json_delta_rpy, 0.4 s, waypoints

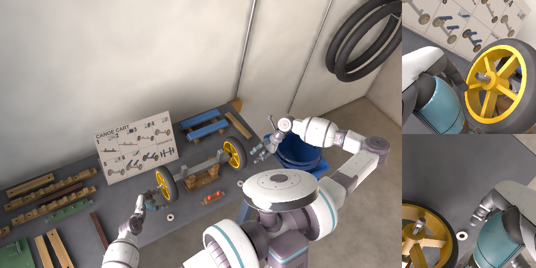R 529 -345 136, -5 93 -37, -12 -37 -92, 56, tips 21 3 153, 22 105 154, 9 54 93. L 566 216 83, -2 -93 -37, -98 -5 18, 51, tips 21 -9 153, 21 -104 154, 9 -55 93. Base. Camera -267 619 1758, 51 -37 -77, -51 -86 8

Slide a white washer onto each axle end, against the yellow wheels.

{"right": {"position": {"x": -23.7, "y": -6.2, "z": -16.1}, "rotation": {"roll": -14.6, "pitch": -4.6, "yaw": 3.3}, "grip": 0.29, "thumb": {"thumb_x": 1.6, "thumb_y": 17.0, "thumb_z": -15.3}, "index": {"index_x": 1.7, "index_y": -10.6, "index_z": -16.5}, "middle": {"middle_x": 0.0, "middle_y": 0.4, "middle_z": -0.4}}, "left": {"position": {"x": -24.1, "y": 0.9, "z": -7.1}, "rotation": {"roll": 14.8, "pitch": -2.1, "yaw": -2.5}, "grip": 0.26, "thumb": {"thumb_x": 2.3, "thumb_y": -14.9, "thumb_z": -19.1}, "index": {"index_x": 2.4, "index_y": 10.5, "index_z": -16.5}, "middle": {"middle_x": 0.0, "middle_y": 0.0, "middle_z": 0.1}}, "base": {"forward": 0.0, "left": 0.1, "turn_left": 0.0}}
